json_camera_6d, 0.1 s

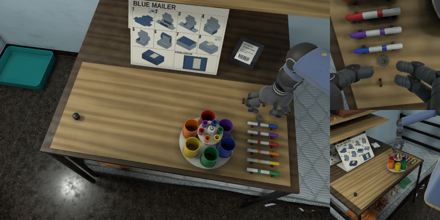R 407 6 1043, 1 44 90, -94 -30 16, 40, tips 0 -32 158, 15 30 160, -15 30 160. Base. Camera 1797, -1 -44 -90
{"arm": {"position": [0.407, 0.006, 1.043], "rotation": [-0.340, 0.847, -0.409, -0.940, -0.301, 0.159], "gripper": 0.040, "thumb": [0.000, -0.032, 0.158], "index": [0.015, 0.030, 0.160], "middle": [-0.015, 0.030, 0.160]}, "base": [0.000, 0.000, 0.000]}

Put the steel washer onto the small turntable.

{"arm": {"position": [0.412, 0.018, 1.071], "rotation": [-0.340, 0.847, -0.408, -0.940, -0.299, 0.163], "gripper": 0.038, "thumb": [0.000, -0.032, 0.159], "index": [0.015, 0.030, 0.160], "middle": [-0.015, 0.030, 0.160]}, "base": [0.000, 0.000, 0.000]}
